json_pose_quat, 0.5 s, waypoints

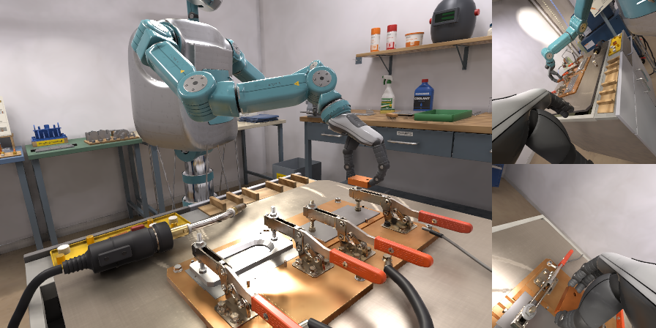R 642 -325 919, 1 0 -100, 87 -49 1, 41, tips 15 19 124, 22 75 125, 4 76 126. L 424 284 1004, 4 -17 -98, -24 96 -18, 96, tips 15 12 123, 21 -106 124, 4 -106 125. Base. Camera 670 -1003 1119, -40 88 -24, 92 40 -6
{"right": {"position": [0.642, -0.325, 0.919], "rotation": [0.003, 0.863, 0.505, 0.001], "gripper": 0.041, "thumb": [0.015, 0.019, 0.124], "index": [0.022, 0.075, 0.125], "middle": [0.004, 0.076, 0.126]}, "left": {"position": [0.424, 0.284, 1.004], "rotation": [0.010, -0.120, 0.989, -0.088], "gripper": 0.096, "thumb": [0.015, 0.012, 0.123], "index": [0.021, -0.106, 0.124], "middle": [0.004, -0.106, 0.125]}, "base": [0.000, 0.000, 0.000]}

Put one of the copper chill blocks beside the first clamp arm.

{"right": {"position": [0.642, -0.322, 0.868], "rotation": [0.003, 0.864, 0.504, 0.000], "gripper": 0.026, "thumb": [0.017, 0.046, 0.117], "index": [0.020, 0.057, 0.121], "middle": [0.004, 0.066, 0.122]}}
